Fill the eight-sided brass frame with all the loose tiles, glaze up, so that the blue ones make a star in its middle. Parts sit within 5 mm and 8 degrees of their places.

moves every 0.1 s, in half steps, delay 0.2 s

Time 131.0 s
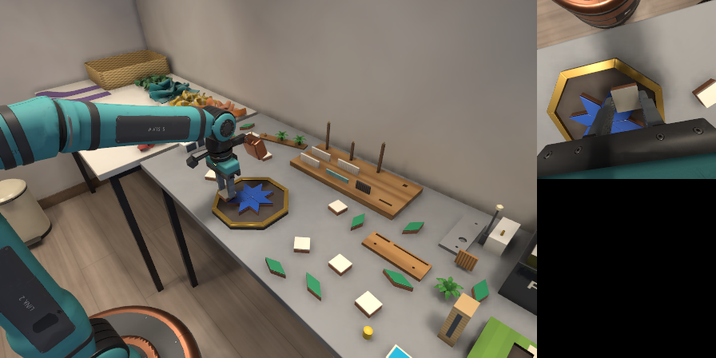C536 R462650435500600500434500575040

R501510499
hold
R499502499
hold
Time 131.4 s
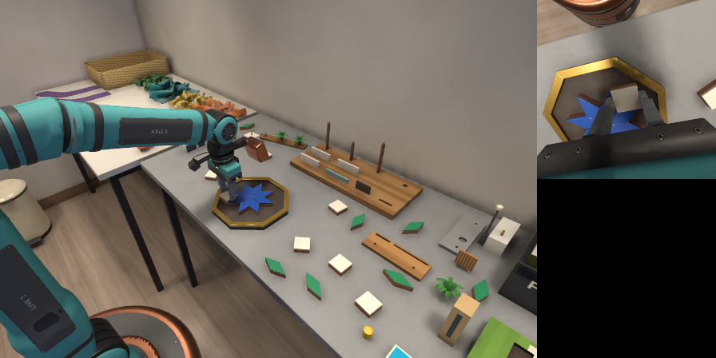C536 R463652435500600500434500575040

hold
R499498499500500500510
R500498497500500500508
hold
hold
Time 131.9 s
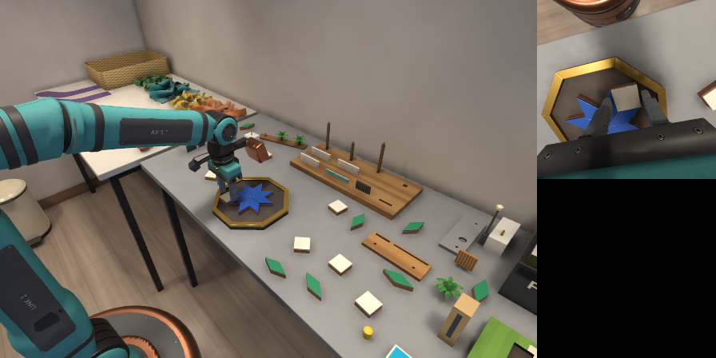C536 R463652435500600500434500575050

R496492504500496500503
R490482515500492500500
R478478537500482500500
R466480561500474500500
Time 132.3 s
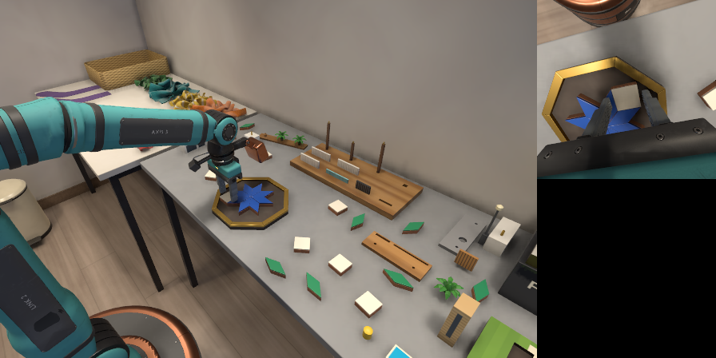C536 R463652435500600499433500574051

R455490584501466501500
R450498595501464501500
R448502597503464500500
R448506597502464499500
